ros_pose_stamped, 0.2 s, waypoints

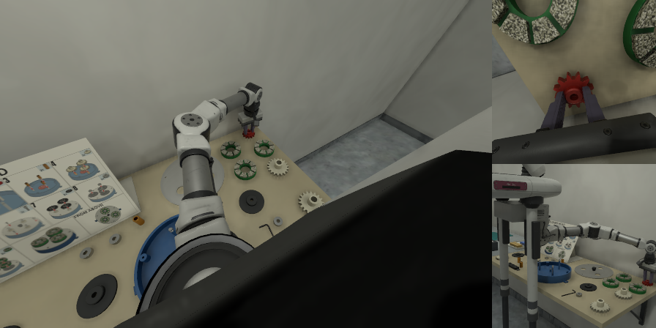R 818 -362 28, 12 0 -99, 0 100 0, 30. Base. Camera 236 -35 603, 54 -29 -79, -47 -88 0
pose: {position: {x: 0.8183, y: -0.3617, z: 0.0280}, orientation: {x: 0.001, y: 0.998, z: 0.001, w: 0.059}}
gripper: {position: 0.0297}
base: {forward: 0.0000, left: 0.0000, turn_left: 0.000}

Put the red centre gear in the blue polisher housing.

gripper: {position: 0.0000}
base: {forward: -0.0001, left: 0.0001, turn_left: 0.000}
